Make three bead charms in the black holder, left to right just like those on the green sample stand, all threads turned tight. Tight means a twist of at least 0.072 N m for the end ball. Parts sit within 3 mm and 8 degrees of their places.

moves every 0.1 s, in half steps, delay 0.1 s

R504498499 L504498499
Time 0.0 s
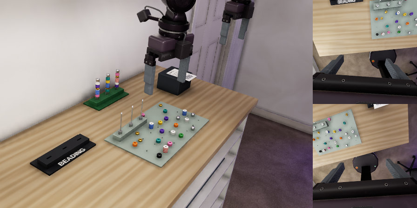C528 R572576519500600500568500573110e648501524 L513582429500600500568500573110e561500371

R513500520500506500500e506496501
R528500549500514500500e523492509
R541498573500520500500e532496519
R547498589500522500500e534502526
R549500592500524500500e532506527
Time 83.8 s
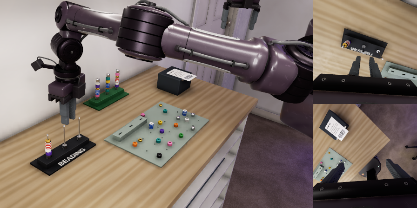C528 R585575562500600500597500524110e650502522 L451625450500600500535500594022e499540395

L573500584500528500500
L574502583500526500500
L576506582500526500500
L573512581500526500500
L573520584502526499500
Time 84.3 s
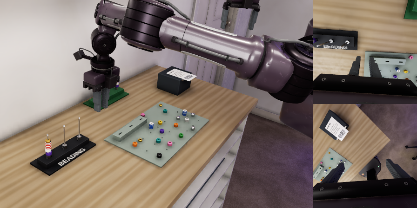C528 R585575562500600500597500524110e650502522 L471626473500600499558501582022e500539406

L571526582502526499500e517506575
L569528579500526500500
L569528579501526502500
L571530578503526501500
L566528574502524499500
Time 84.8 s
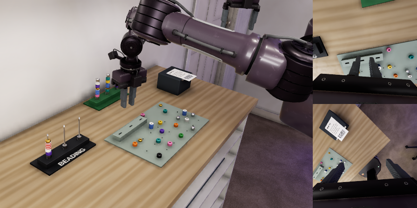C528 R585575562500600500597500524110e651502522 L490634496500600500576500565022e504541425

L559528567500522500500
L546530551500516500500
L532528534500510500500
L517524515503506501500e520510527
L506520501e511508512
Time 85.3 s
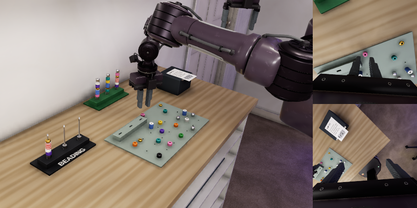C528 R586576563500600500597500524110e651502522 L503643511500600499585500552022e513547441

Re488506501 L499510496
L499502496500500500500
hold
hold
hold
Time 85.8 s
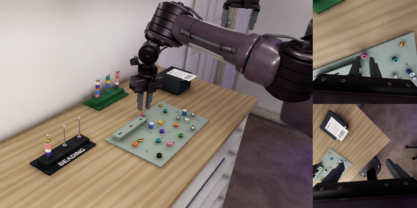C528 R585575562500600500597500524110e651502522 L503645511500600500586500552022e514547442

hold
L499498496
L498498494
hold
hold
hold
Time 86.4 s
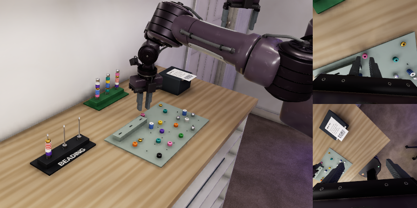C528 R585575562500600500597500524110e651502522 L502645511500600500586500552022e513547442

L501518497
L502536499
L503534498
L502522496
L501510497
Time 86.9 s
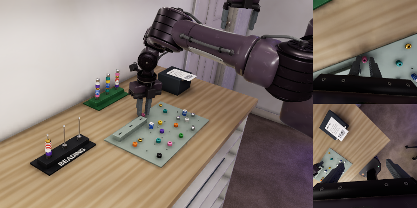C528 R585575563500600500597500524110e651502522 L503651511500600500586500552022e514551443

L501502497
hold
hold
L501498497500500500477
hold
hold
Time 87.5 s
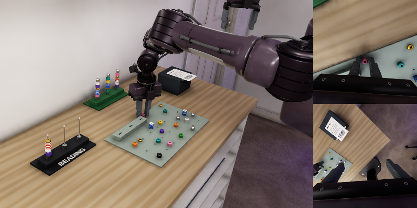C528 R585575563500600500597500524110e651502522 L502652511500600500586500552022e514552443

hold
hold
hold
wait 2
L500464493
L493434486500496500500
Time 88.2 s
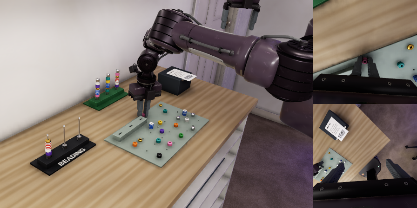C528 R585575563500600500597500524110e651502522 L502652511500600500586500552015e514552443

L473430463500488500500
L452442436500482500500
L438454421500476500500
L432464416499474498500
L432468416499474498500e476488439
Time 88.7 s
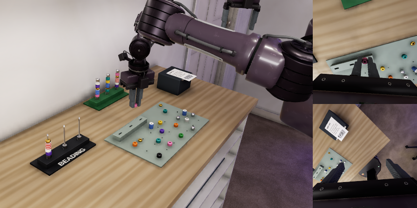C528 R586575562500600500597500524110e651502522 L493637499499600501578500562015e506543429

L436468418500474500500e482482440
L436468418500474500500
L436466418500476500500
L435466416498476501500
L435466416498474501500
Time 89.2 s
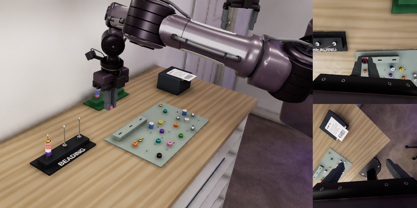C528 R585575562500600500597500524110e651502522 L473628477500600501561499580015e500539409

L433466417500474500500e500482464
L434468419500474500500e503478472
L434474419498474501500e501492480
L436484418498474501500e500500486
L437492419500474500500
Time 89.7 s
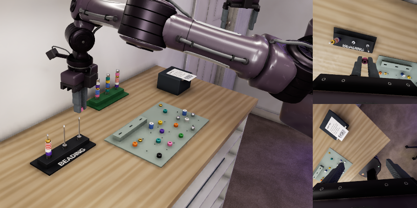C528 R585575562500600500597500524110e650502522 L454620454500600500539500592015e500536397

L444496427500478500500
L456498441498482501500
L467498457498486501500
L483504475498492501500
L495510489
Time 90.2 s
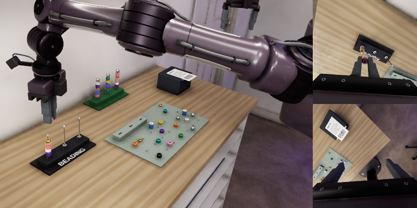C528 R585575562500600500597500524110e650502522 L439619436501600500520500598015e499538395

L501508494501498502500
L503502498
hold
hold
hold
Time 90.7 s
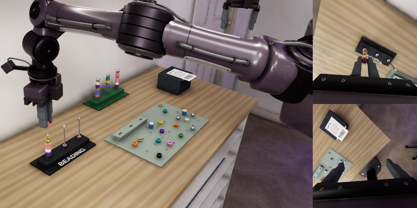C528 R585575562500600500597500524110e651502522 L437621435500600500518500598015e499539394

hold
L507498500
L508496502
hold
hold
hold
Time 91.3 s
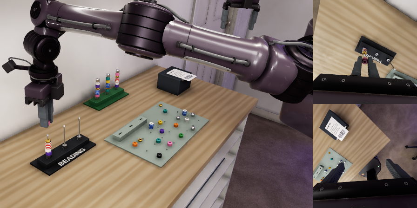C528 R585575562500600500597500524110e650502522 L438621435500600500518500598015e499539394

L504516499
L505532497
L505532497
L504524499
L504522499
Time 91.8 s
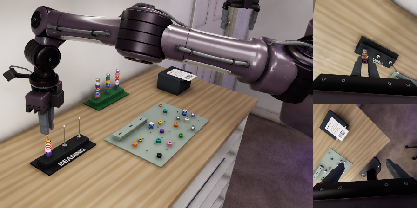C528 R585575562500600500597500524110e650502522 L438627435500600500518500598015e499541394

L504522499
L504520499
L504512499
L504506499
hold
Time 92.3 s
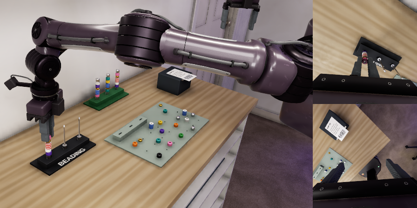C528 R585575562500600500597500524110e651502522 L438633435500600500518500598015e498544394

hold
L503498498500500500510
L503498498500500500508
hold
hold
hold
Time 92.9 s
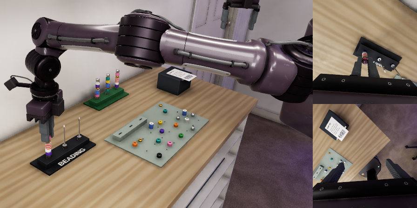C528 R585575562500600500597500524110e650502522 L438633435500600500518500598015e498544394

hold
hold
hold
L507464503500502500500
L514436510500504500500e504468507
L540446536500512500500
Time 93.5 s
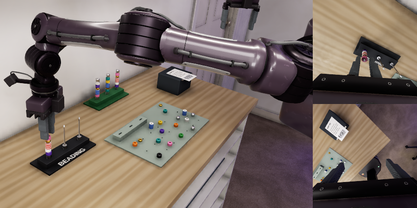C528 R585575562500600500597500524110e651502522 L438628436500600501519499598023e499543394

L564472561498520501500
L575496573498524501500
L577510576500524500500
L577518576500524500500e499500532
L576516574500526500500e500496540
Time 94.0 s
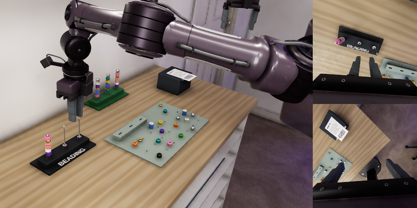C528 R585575562500600500597500524110e650502522 L456625453499600500538500592023e499538394

L579514575502526499500e501500545
L579514575502524499500e502502554
L577516576500524500500e505502562
L577516576500526500500e508502567
L577516576500526500500e511506567
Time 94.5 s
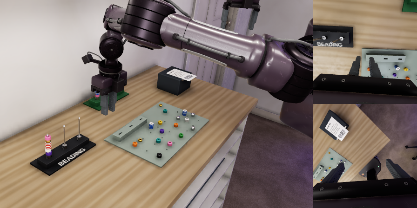C528 R585575562500600500597500524110e650502522 L477630474499600500559501580023e500538406

L577514576502524499500e515506574
L577516576502524499500
L576514574500526500500
L576514574500526500500
L576516574500526500500
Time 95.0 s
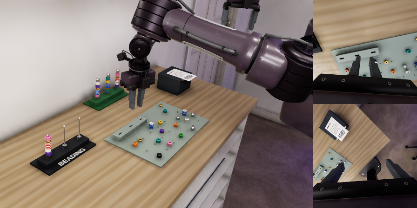C528 R585575562500600500597500524110e651502522 L497634496500600500577500563023e504539424

L576516574500524500500e544510581
L574514576503524501500e550508579
L572514572503524501500
L566516564500522500500
L551518548500518500500
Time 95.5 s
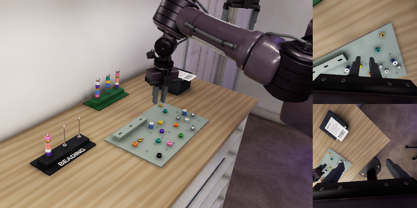C528 R585575563500600500597500524110e651502522 L518639517500600500590500544023e516542445

L534524530502512499500
L516522513
L504518502
L501508497501500502500
L502502496
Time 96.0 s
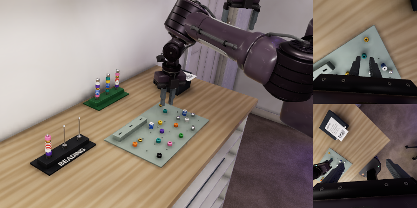C528 R585575563500600500597500524110e651502522 L524645523500600500593500537023e524547453

hold
hold
hold
L499500496
L496500493
L494500492
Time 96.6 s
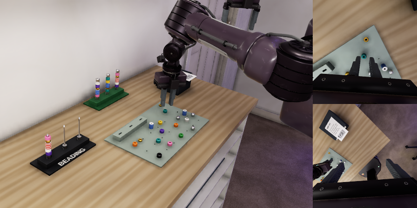C528 R586575563500600500597500524110e651502522 L524645523500600500593500537023e524547453

hold
hold
hold
L502516499
L502534499
L502534496
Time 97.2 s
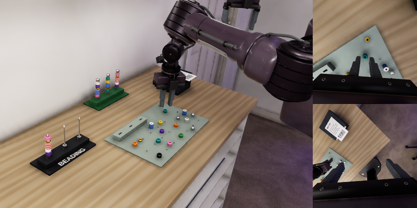C528 R586575563500600500597500524110e651502522 L524647523500600500593500537023e524548453

L499522496
L499510496
hold
hold
L502498496500500500477
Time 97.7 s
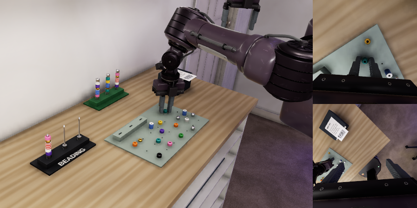C528 R586575563500600500597500524110e651502522 L524652523500600500593500537023e525552454

hold
hold
L499500496
hold
hold
L501498497
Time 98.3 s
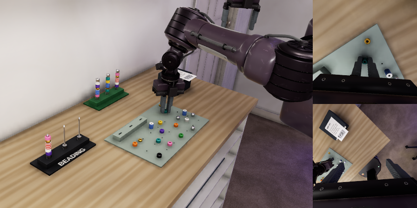C528 R586575563500600500597500524110e651502522 L524653523500600500593500537014e525552454

hold
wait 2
L498468494
L491440487500498500500e488462489
L466438463500488500500e469458468
L445456438499482498500e454472449
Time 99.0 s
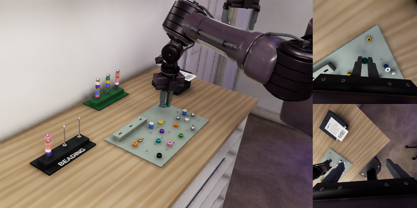C528 R586575563500600500597500524110e651502522 L522644521499600500592500538014e523547452

L430468427501478497500e449482438
L426474424500476500500e455488439
L427476426500476500500e462486439
L428476428500478500500
L429476425500478500500
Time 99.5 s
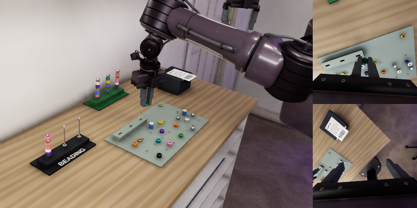C528 R585576562500600500597500524110e651502522 L502636502500600501582500558014e509540434

L429476425498476501500
L429476425498476501500
L430476427500476500500
L430476427500476500500e489492454
L428476428500478500500e493490457
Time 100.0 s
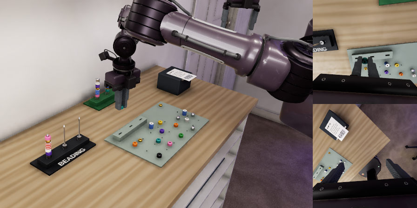C528 R585575562500600500597500524110e651502522 L482630482500600500567500575014e501539415

L428476428500478500500e495494463
L430476427498476501500
L430476427498476501500
L431476428500478500500
L433476432500478500500
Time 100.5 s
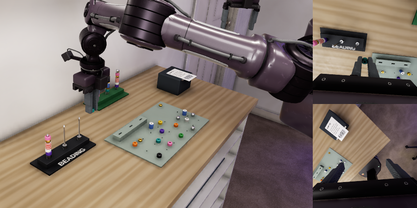C528 R585575562500600500597500524110e651502522 L461624462500600500548500587014e500537402

L438478436498478501500
L451482448498482501500e502496503
L465488461500488500500e501498509
L480496477499494503500e499502510
L495508489498496501500
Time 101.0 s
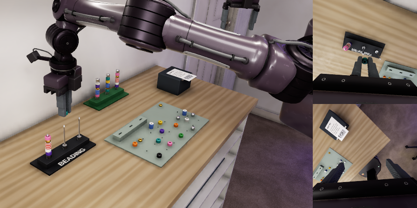C528 R585575562500600500597500524110e650502522 L446620448500600500534500594014e500536398

L501506497
hold
hold
hold
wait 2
L507496500
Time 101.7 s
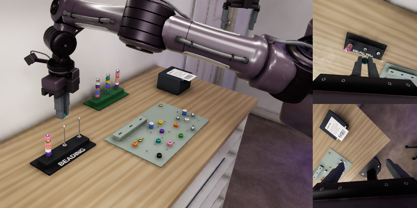C528 R585575562500600500597500524110e650502522 L445621448500600500533500594014e500537398

hold
L507498500
hold
hold
L503500498
L503518498
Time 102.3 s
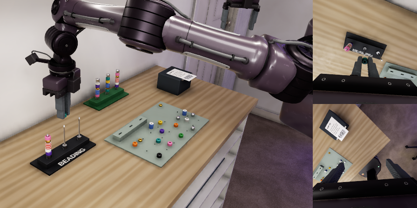C528 R585575562500600500597500524110e650502522 L446621448500600500533500594014e500537398

L503534498
L503536498
L504534499
L504544499
L504554499
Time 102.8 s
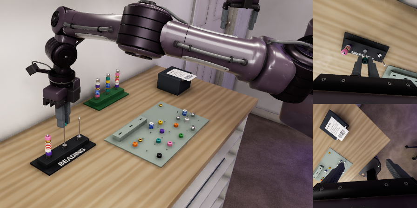C528 R585575562500600500597500524110e650502522 L446629447500600499533500595014e499541398

L504556499
L504552499
L504538499
L503524498
L503510498
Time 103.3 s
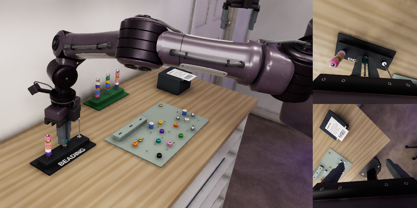C528 R585575562500600500597500524110e650502522 L446644448500600499533500594014e498548400

L504502499
L504498499
hold
L504498499500500500510
L504498499500500500509
hold
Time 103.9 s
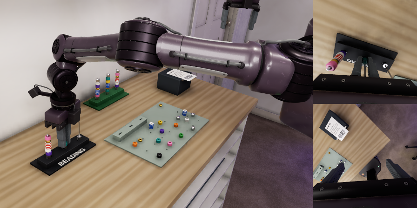C528 R585575562500600500597500524110e650502522 L446646448500600500533500595014e498548401

hold
hold
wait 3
L503464498
L503428498
L507406500501504502500
